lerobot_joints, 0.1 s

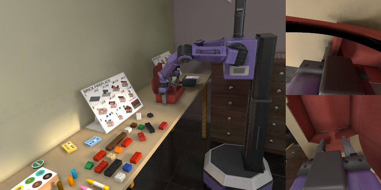R joints 86 35 80 94 -66 -94 4, 512 -119 79, 0 0 -100, 99 -10 0, 56. L joints 102 19 47 82 -53 -63 64, 539 116 18, 1 0 -100, -11 -99 0, 14. Torso joints 739. Base. Camera 168 1484 624, 35 -87 -36, -94 -33 -10
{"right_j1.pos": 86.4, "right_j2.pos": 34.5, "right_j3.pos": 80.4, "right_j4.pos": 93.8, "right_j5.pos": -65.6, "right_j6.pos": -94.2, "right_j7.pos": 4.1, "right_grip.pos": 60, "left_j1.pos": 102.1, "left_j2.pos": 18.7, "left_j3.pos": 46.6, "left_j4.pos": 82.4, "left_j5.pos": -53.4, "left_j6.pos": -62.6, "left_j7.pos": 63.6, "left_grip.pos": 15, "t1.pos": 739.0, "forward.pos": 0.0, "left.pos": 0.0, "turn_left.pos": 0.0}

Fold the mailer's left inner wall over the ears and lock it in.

{"right_j1.pos": 86.3, "right_j2.pos": 37.7, "right_j3.pos": 81.4, "right_j4.pos": 95.6, "right_j5.pos": -65.2, "right_j6.pos": -95.3, "right_j7.pos": 3.2, "right_grip.pos": 60, "left_j1.pos": 100.5, "left_j2.pos": 18.5, "left_j3.pos": 46.7, "left_j4.pos": 80.8, "left_j5.pos": -53.4, "left_j6.pos": -62.6, "left_j7.pos": 62.8, "left_grip.pos": 3, "t1.pos": 738.5, "forward.pos": 0.0, "left.pos": 0.0, "turn_left.pos": 0.0}
